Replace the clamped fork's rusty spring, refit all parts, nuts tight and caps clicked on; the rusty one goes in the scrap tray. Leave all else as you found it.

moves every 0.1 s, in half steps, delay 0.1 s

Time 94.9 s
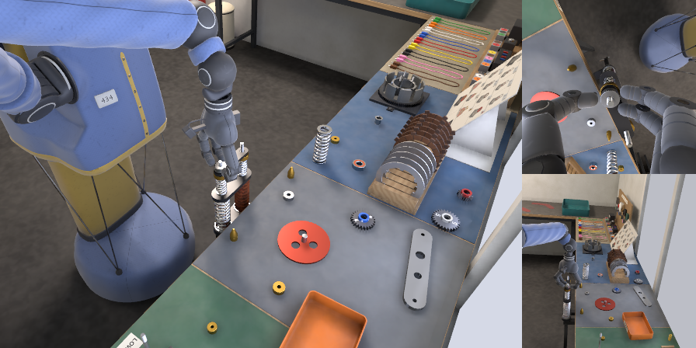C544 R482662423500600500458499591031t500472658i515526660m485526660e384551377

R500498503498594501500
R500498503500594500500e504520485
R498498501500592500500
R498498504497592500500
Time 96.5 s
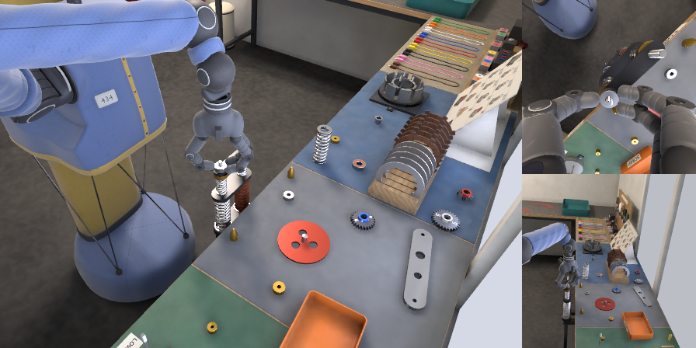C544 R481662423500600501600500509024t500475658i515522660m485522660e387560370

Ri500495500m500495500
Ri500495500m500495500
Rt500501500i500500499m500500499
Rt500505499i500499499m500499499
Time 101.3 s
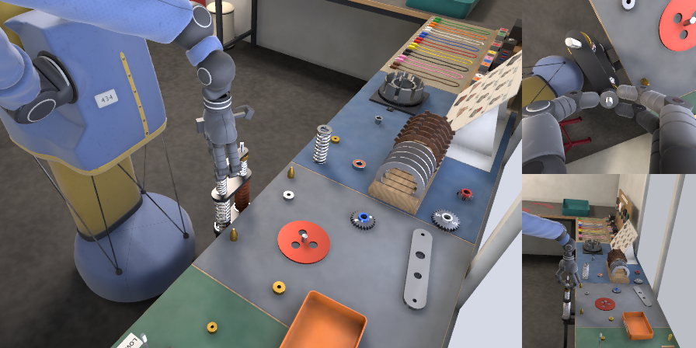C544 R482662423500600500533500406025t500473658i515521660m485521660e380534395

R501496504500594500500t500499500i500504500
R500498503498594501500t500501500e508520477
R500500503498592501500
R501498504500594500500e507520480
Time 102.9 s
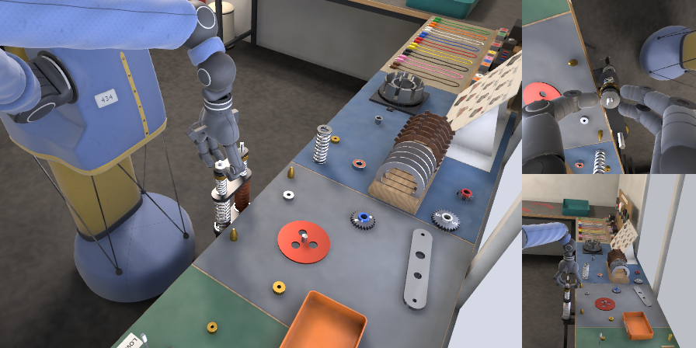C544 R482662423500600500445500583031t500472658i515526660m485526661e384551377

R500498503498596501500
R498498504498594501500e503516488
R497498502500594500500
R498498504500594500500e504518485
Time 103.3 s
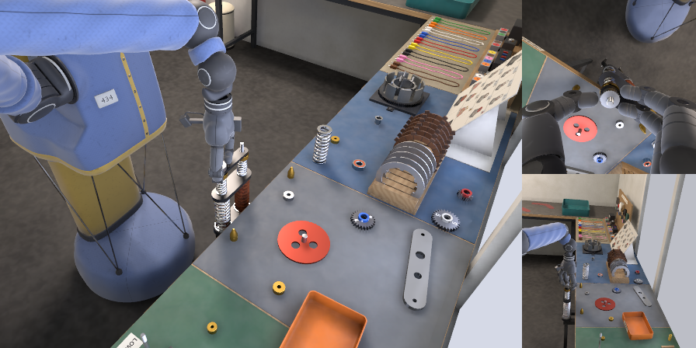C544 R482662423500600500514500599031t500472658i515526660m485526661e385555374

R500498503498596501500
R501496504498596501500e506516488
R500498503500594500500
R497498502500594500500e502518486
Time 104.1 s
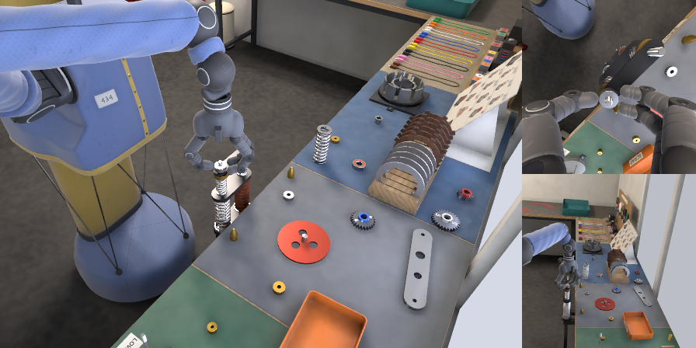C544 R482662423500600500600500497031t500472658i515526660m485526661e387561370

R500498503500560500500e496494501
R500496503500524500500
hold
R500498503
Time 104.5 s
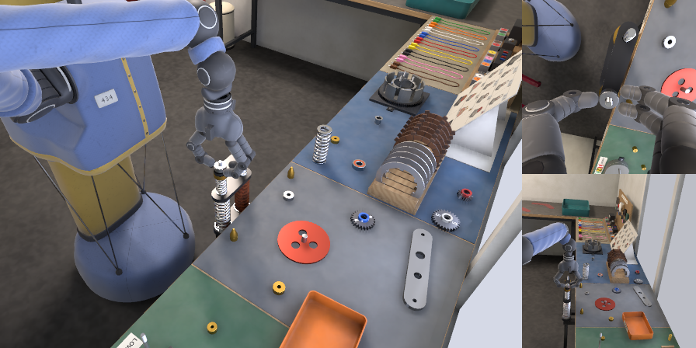C544 R482662423500600500593500462031t500472658i515526660m485526661e387561370

Rt500503501i500498500m500498500
Rt500506501i500495500m500494500
Rt500506500i500495500
Rt500499500i500495500m500494500
Rt500498499i500495500m500494500
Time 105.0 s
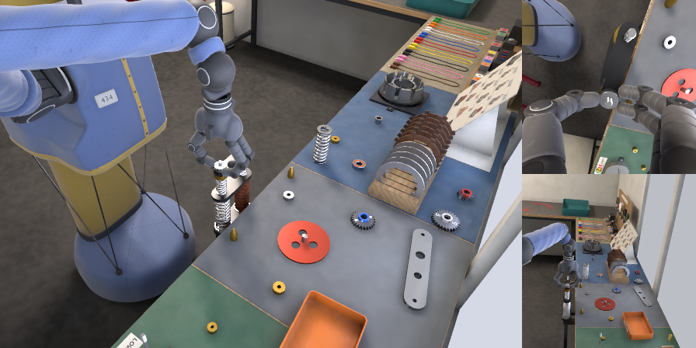C544 R481662423500600500593500462024t500476660i515522660m485522661e387561370

Ri500495500m500494500
Ri500495500m500500499
Rt500502500i500499500m500499499
Rt500505498i500498498m500497498
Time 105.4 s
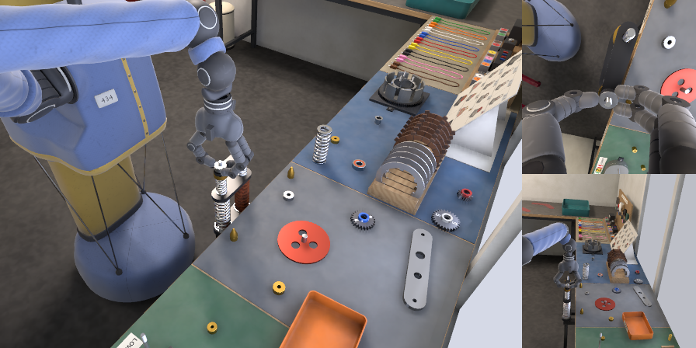C544 R482662423500600500593500463022t500473659i515517661m485518661e387561370

Rt500507498i500497498m500494498
Ri500496498
R500498503500484500500t500506498i500495498m500494498e492480513
R500496503500460500500e486464525
R500496503500436500500e489472518
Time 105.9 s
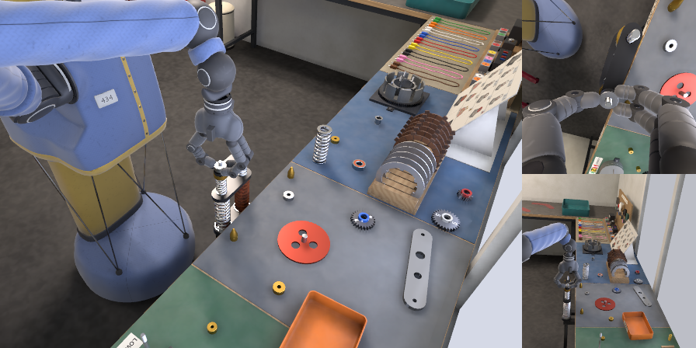C544 R482662423500600500596500471019t500476659i515518660m485517660e387559371

R498496501500416500500t500506497i500494497m500494497
R498496501500408500500t500507497m500493497e493488508
R498496501500408500500i500493497
R498496501500406500500e493486510
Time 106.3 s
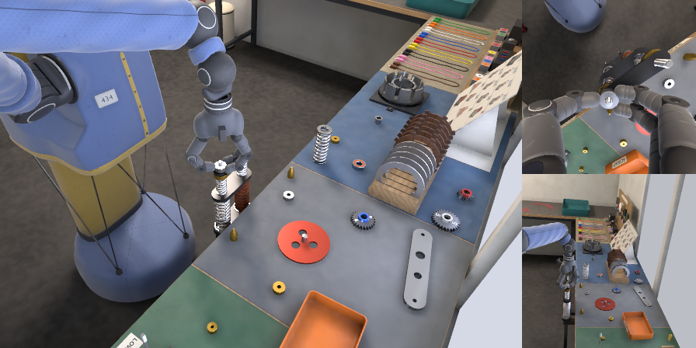C544 R482662423500600500594500534019t500476659i515518660m485517660e385553375

R500496500502406499500
R500496500502406499500e493486510
R500496500500408500500e498494504
R501496502500410500500
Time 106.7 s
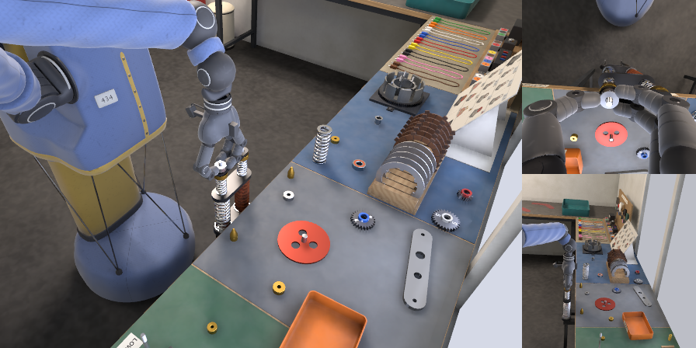C544 R482662423500600500548500588019t500476659i515518661m485517661e384550378

R500496500500412500500
R500496500500410500500e496488511
R501496502500406500500
R501496502500404500500e495484514
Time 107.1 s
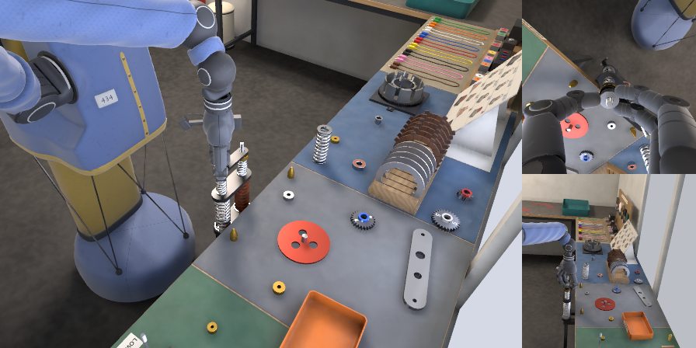C544 R482662423500600500480500598019t500477659i515518661m485518661e383548380

R501496502502406499500
R501496502500406500500e495484514
R501496502500406500500e494480519
R501496502500408500500
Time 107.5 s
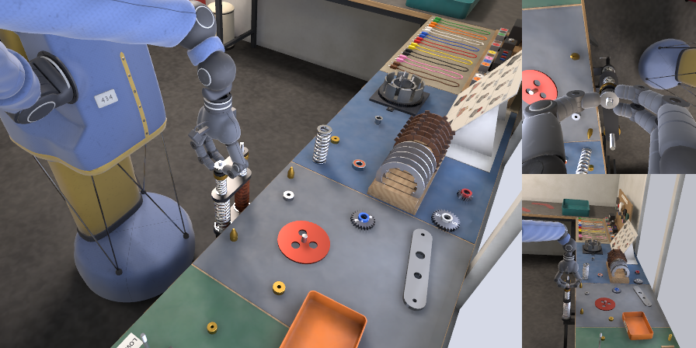C544 R482662423500600500420500560019t500477659i515518661m485518661e382545383

R501496502500404500500e495484516
R501496502502404499500
R500496503502406499500e496482518
R500496503500406500500
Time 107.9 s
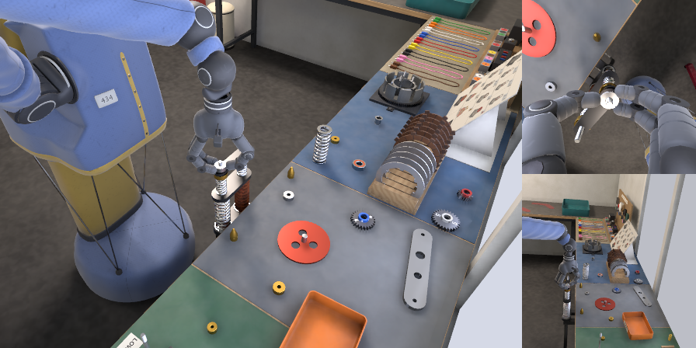C544 R482662423500600501400500492019t500477659i515518661m485518661e381541387

R501496504500406500500
R500496503500406500500e496482521
R500496503502406499500
R500496503502406499500e495482524
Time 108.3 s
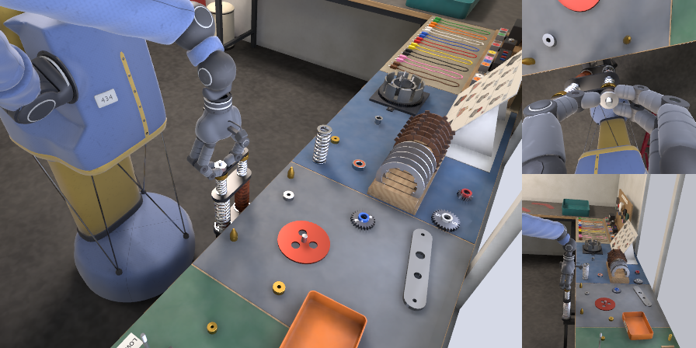C544 R482662423500600500431500427019t500476659i515517661m485517661e381536392

R500496503500404500500
R498496504500404500500
R498496504500408500500
R498496504500408500500e498482527
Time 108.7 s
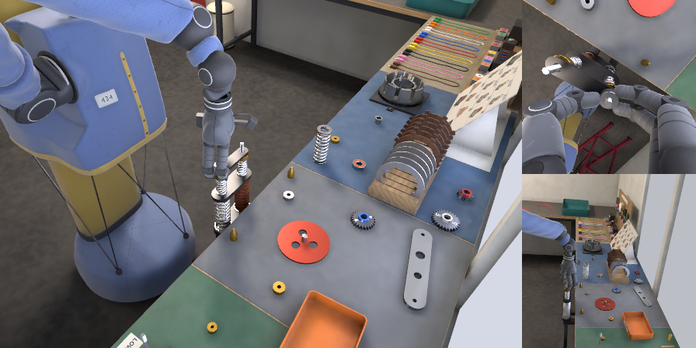C544 R482662423500600500498500400019t500476659i515517661m485517661e380532398

R498496504502406499500
R498496504502430499500
R497496502500468500500i500493496
hold
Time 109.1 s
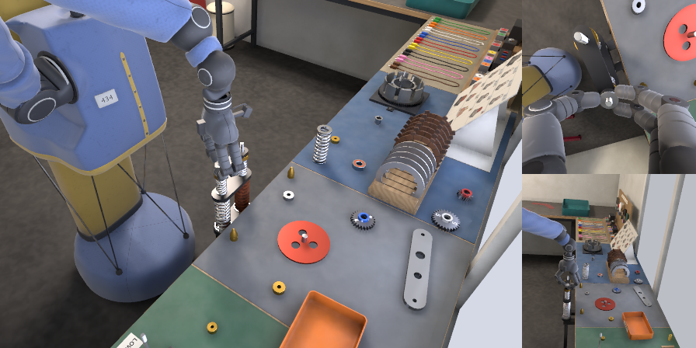C544 R482662423500600501553501415019t500476659i515517661m485517661e379528403

R498496504
hold
R498496504500504500500t500503499i500497498m500497499
R498496504500508500500t500499500i500500501m500500501e502510483
R498496504499520498500t500498500i500502500m500501500e503526460
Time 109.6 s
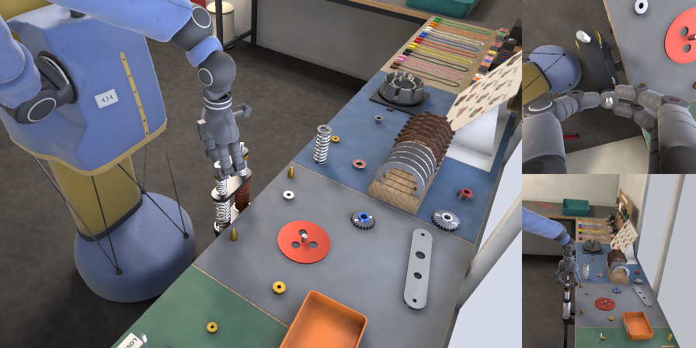C544 R482662423499600500553501415019t500476659i515518661m485517661e379528404

R500496503499536498500t500497500i500503500m500502500e506544438
R500498503500558500500t500496500i500504499m500503499e511558424
R500500503500580500500t500495500i500508499m500508499
R500500503498592501500t500499500i500506500m500507499
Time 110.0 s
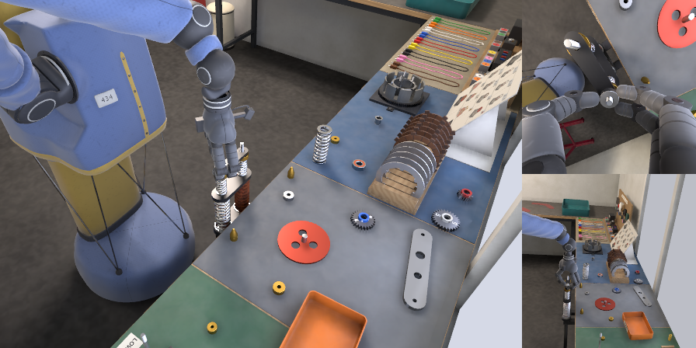C544 R481661423500600500529500404025t500473659i515521661m485520661e380536392

R501496504498594501500i500504500m500504499
R501496504498594501500i500501500
R500500503500594500500e507522480
R501500502500594500500
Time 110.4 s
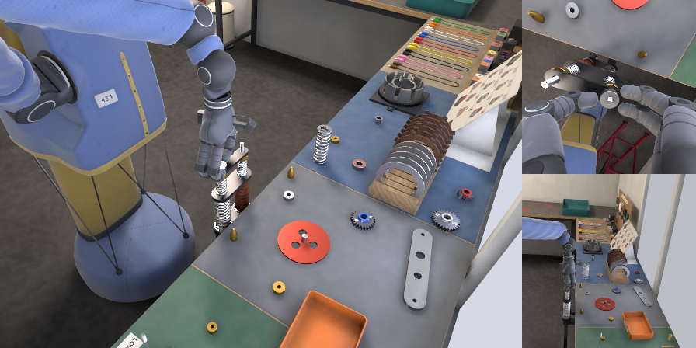C544 R482661423500600500458500409032t500472659i515526661m485526660e382542386

R500498503498596501500
R500498503498594501500e507518482
R501498502497594500500
R500498503499594498500
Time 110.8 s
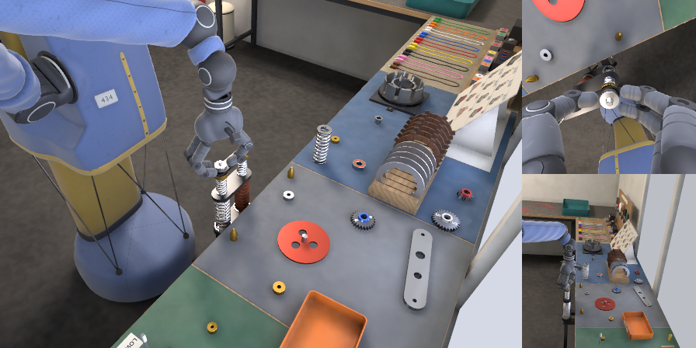C544 R482662423500600500408500460032t500472659i515526661m485526660e383546382

R498498501500594500500e504522482
R498498501500594500500
R500498503498594501500e509518486
R500498503498594501500
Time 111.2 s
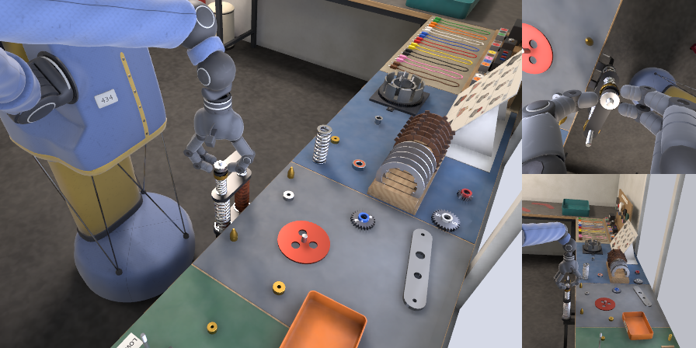C544 R482662423500600500405500531032t500472659i515526661m485526660e383550378

R500498503500594500500e506518485
R500498503500594500500
R500496503500594500500
R498498501498594501500e505518486
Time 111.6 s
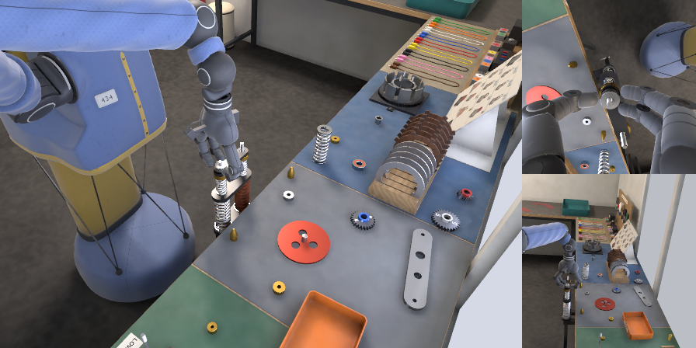C544 R482662423500600500450500586032t500472659i515526661m485526660e385553375

R500498503498594501500
R499498506500596500500e506516488
R500498503500594500500
R500498503500594500500
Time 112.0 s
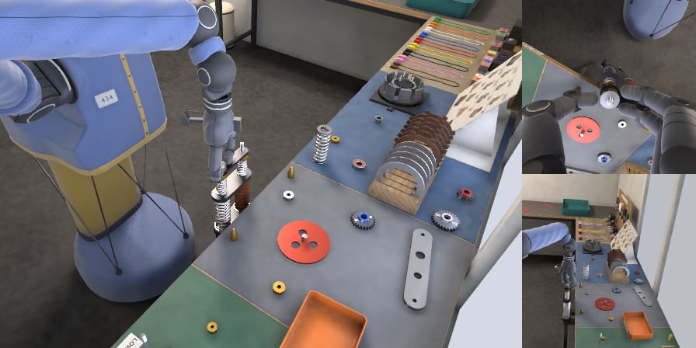C544 R482662423500600500520500598032t500472659i515526661m485526660e386557373

R500500503498596501500e504518489
R498498504498594501500
R498496504500592500500e502514489
R500498503500590500500e496494501
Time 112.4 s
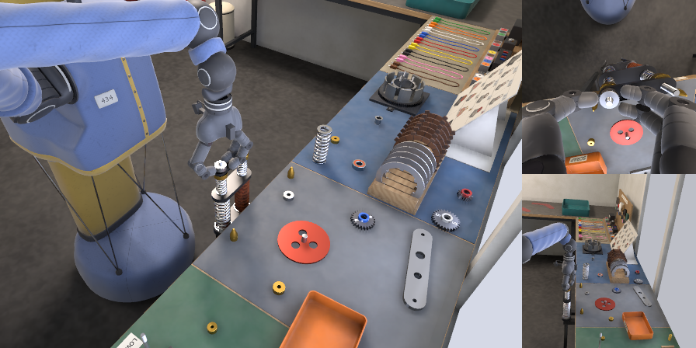C544 R482662423500600500580500560032t500472659i515526661m485526660e387560371

R500498503500588500500e493484510
R498496504497590500500
R498496504497592500500e503514490
R500500503500572500500
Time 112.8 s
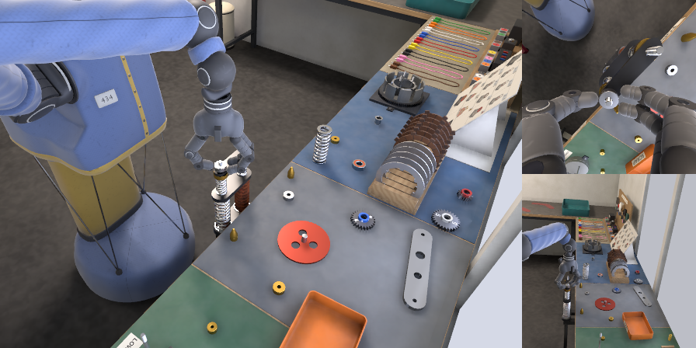C544 R481662423500600500600500495032t500472659i515526661m485526660e387559371

R500498503500532500500
R500498503500508500500
hold
hold
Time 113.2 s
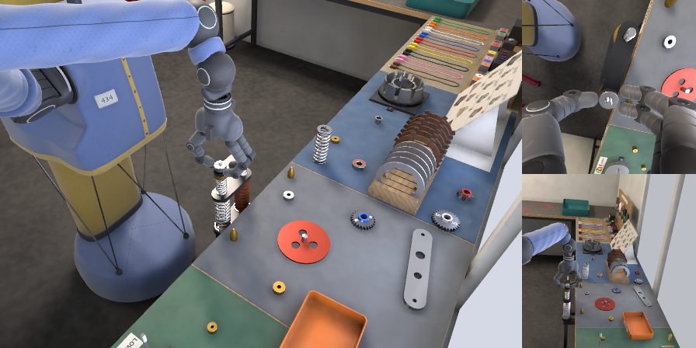C544 R482662423500600500593500462032t500472659i515526661m485526660e387560370

Rt500505500i500494500m500495500
hold
Rt500505500m500495500
Rt500498500i500494500m500495500
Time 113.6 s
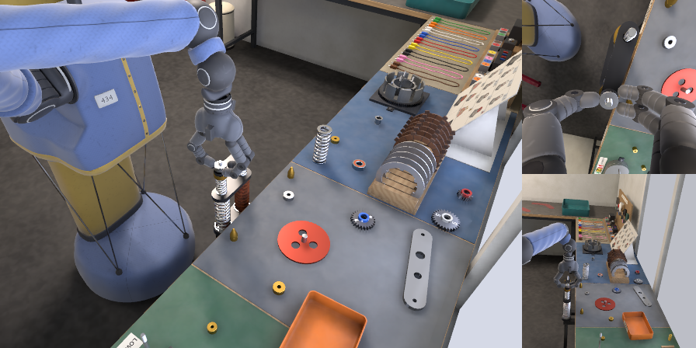C544 R481662423500600500593500462024t500475659i515522661m485522660e387561370

Ri500494499m500495500
Rt500498499i500498499m500495500
Ri500500499m500495500
Rt500503499i500498499m500499499
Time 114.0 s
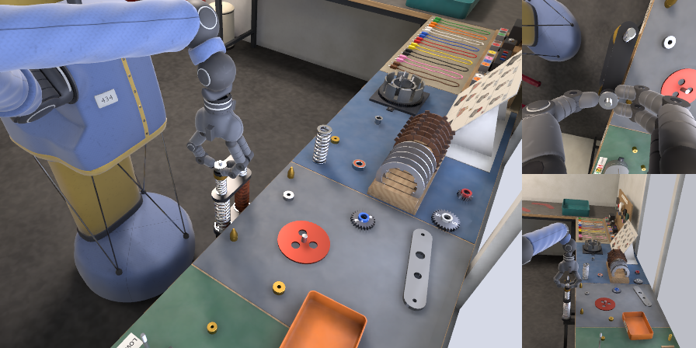C544 R482662423500600500593500463022t500473659i515519660m485517661e387561370

Rt500506498i500495498m500498498
Rt500507498i500494498m500497498
R500496503500488500500m500496498e493484510
R500496503500466500500m500495498e486464525
R500496503500440500500t500506498i500494498e488468521
R500496503500420500500t500507497m500495498
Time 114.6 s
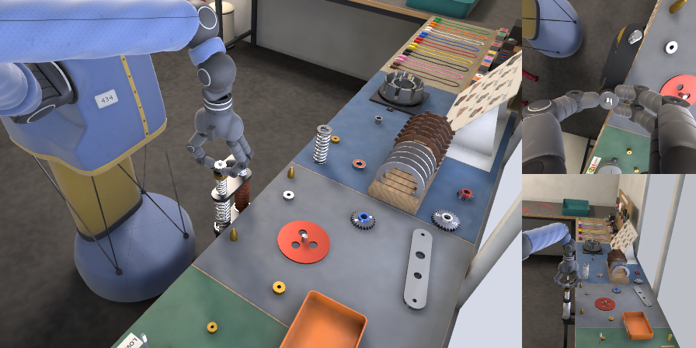C544 R482662423500600500597500474019t500475659i515518660m485517660e386556373

R498496501502410499500t500508496i500493497m500494497e493488508
R498496501502406499500
R500496500500406500500e494486512
R500496500500408500500t500507497
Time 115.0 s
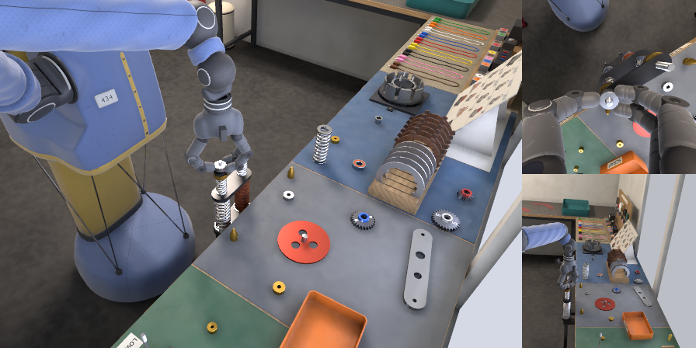C544 R482662423500600501592500539018t500476658i515517660m485517660e385552376

R500496500500412500500
R500496500500410500500
R501496502502408499500
R501496502502406499500
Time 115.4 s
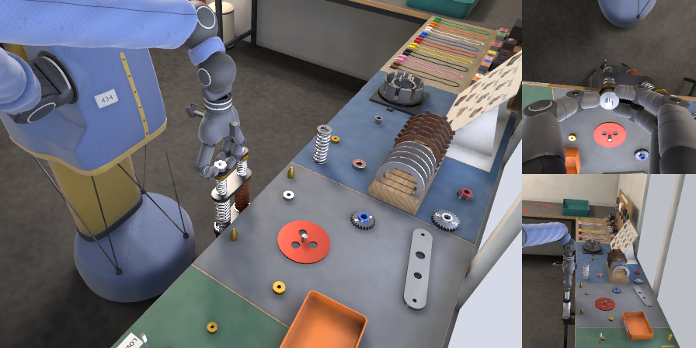C544 R482662423499600500546500589018t500476658i515517660m485517660e384550378

R503496500500406500500e498486511
R503496500500406500500
R501496502500406500500e495484514
R501496502500406500500
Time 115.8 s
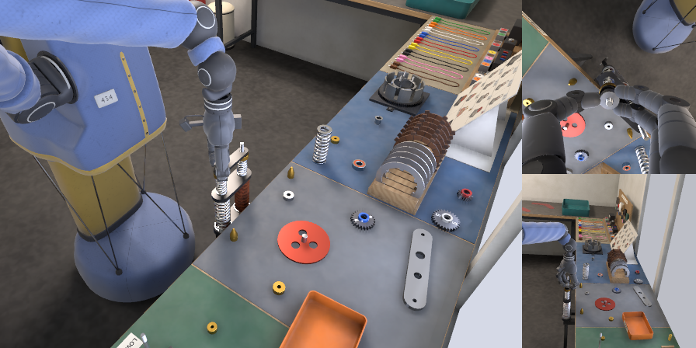C544 R482662423499600500475499597018t500477658i515518660m485517660e383547381

R502496503500406500500e495482516
R501496502502404499500
R502496503502404499500e495482516
R502496503500406500500
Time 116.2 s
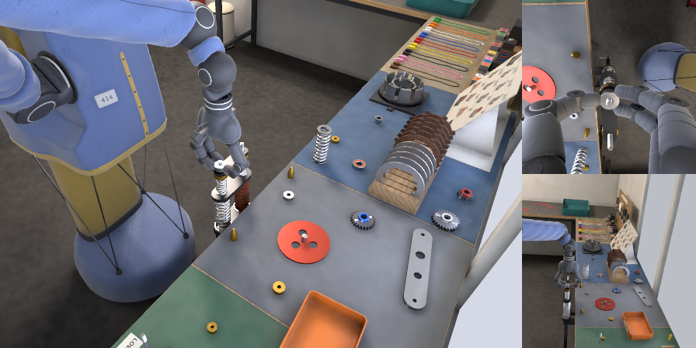C544 R482662423500600500417499555018t500477658i515518660m485518660e382543385

R502496503499406498500
R502496503502406499500e494484519
R500496503500406500500
R501496504500404500500
